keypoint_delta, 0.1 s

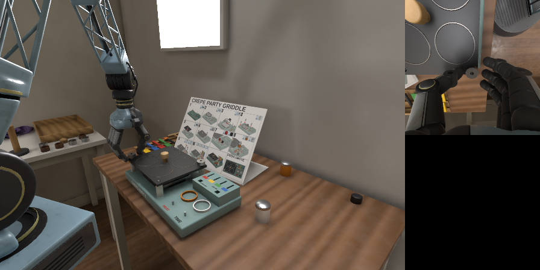R -288 361 829, -1 100 -1, -82 -2 -57, 42, tips 0 -34 176, 30 31 178, 0 31 179, -30 30 178. Base. Camera 484, -1 34 94, 100 3 0

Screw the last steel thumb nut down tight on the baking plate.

R501500500484501514515500483t500500500i500500500m500500500r500500500 B500500500
